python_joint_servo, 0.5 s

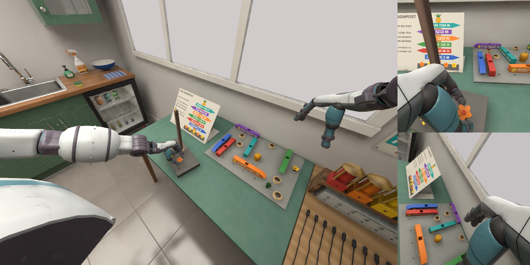R joints 77 59 -50 121 69 -81 30, 622 -213 434, 0 -1 -100, 91 42 0, 119, tips 21 -14 152, 30 130 154, 6 130 155. L joints 60 81 -85 117 45 -16 69, 523 314 105, -1 -50 -87, -100 2 0, 19, tips 21 -30 153, 23 -84 154, 8 -55 79. Torso joints 547. Base. Head 22 43. Camera 133 31 752, 68 27 -68, 37 -93 0
right.servo_j([1.351, 1.027, -0.871, 2.117, 1.211, -1.411, 0.530])
right.gripper.move(0.119)
right.move_thumb(0.021, -0.014, 0.152)
right.move_index(0.030, 0.130, 0.154)
right.move_middle(0.006, 0.130, 0.155)
left.servo_j([1.047, 1.415, -1.485, 2.050, 0.787, -0.283, 1.199])
left.gripper.move(0.019)
left.move_thumb(0.021, -0.030, 0.153)
left.move_index(0.023, -0.084, 0.154)
left.move_middle(0.008, -0.055, 0.079)
torso.move(0.547)
base.move(0.000, 0.000, 0.000)
head.move(0.384, 0.749)

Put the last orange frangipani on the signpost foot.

right.servo_j([1.351, 1.026, -0.872, 2.116, 1.211, -1.412, 0.529])
left.servo_j([0.994, 1.477, -1.467, 1.973, 0.786, -0.204, 1.242])
left.gripper.move(0.004)
left.move_thumb(0.023, -0.043, 0.151)
left.move_index(0.025, -0.072, 0.152)
left.move_middle(0.008, -0.056, 0.079)
